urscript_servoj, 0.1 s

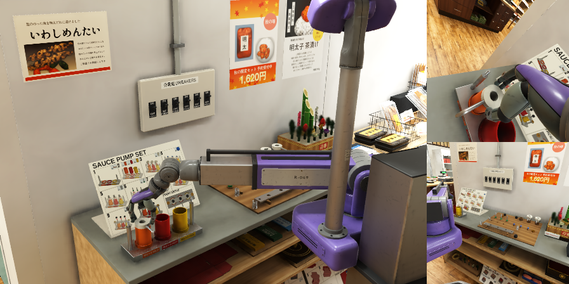R joints -65 90 154 -10 -54 18, 371 675 125, -1 0 -100, 63 78 0, 54, tips 15 11 123, 24 81 123, 6 80 123, -7 28 64, -17 31 56. Torso joints 630. Base. Camera -939 933 925, 86 -35 -36, -38 -92 0
servoj([-1.1401, 1.5671, 0.154, -0.1749, -0.9452, 0.3079])
rq_move(107)
set_thumb([0.015, 0.011, 0.123])
set_index([0.024, 0.081, 0.123])
set_middle([0.006, 0.080, 0.123])
set_ring([-0.007, 0.028, 0.064])
set_little([-0.017, 0.031, 0.056])
set_torso([0.630])
set_base([0.000, 0.000, 0.0000])

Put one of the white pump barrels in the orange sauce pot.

servoj([-1.1406, 1.5843, 0.155, -0.1731, -0.9621, 0.3046])
rq_move(66)
set_thumb([0.015, 0.004, 0.122])
set_index([0.024, 0.090, 0.123])
set_middle([0.006, 0.089, 0.123])
set_ring([-0.008, 0.029, 0.070])
set_little([-0.017, 0.031, 0.064])
